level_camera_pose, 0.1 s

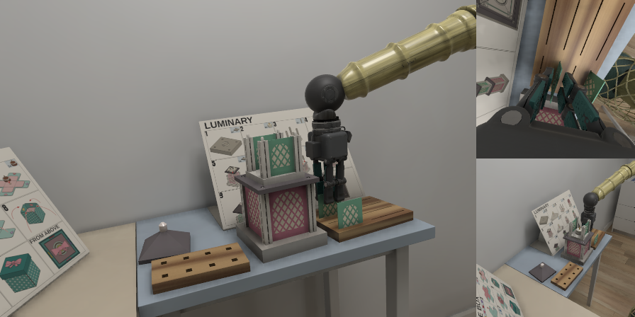R 190 257 745, 0 100 0, 36 0 -93, 20. Camera 335, -2 20 98, 99 10 0
R548564436500600500536500407020

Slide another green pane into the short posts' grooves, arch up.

R548564436500600500536500407000
